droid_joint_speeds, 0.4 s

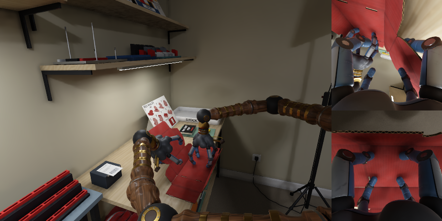R joints 49 87 -96 97 86 -85 -8, 714 -274 821, 0 0 -100, 55 83 0, 96, tips 0 -58 179, 58 0 179, 0 58 179, -57 -1 179. L joints 26 74 -78 74 110 -59 -77, 815 -98 925, 3 -79 -61, 42 56 -71, 115, tips 0 68 179, 68 0 179, 0 -67 179, -68 0 179. Torso joints 197. Base. Camera 271 629 1439, 60 -75 -29, -79 -61 -4

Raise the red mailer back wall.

[0.00, 0.00, 0.00, 0.00, 0.00, 0.00, 0.00, 0.50, 0.000, 0.000, 0.000, 0.002, 0.004, 0.002, 0.000, 0.000, 0.000, -0.003, 0.001, -0.001, 0.23, -0.06, -0.22, 0.68, -0.62, 0.43, 0.12, 0.42, 0.000, -0.004, 0.000, 0.000, 0.000, 0.000, 0.000, 0.000, 0.000, 0.000, 0.000, 0.000, 0.000, 0.000, 0.000, 0.000]
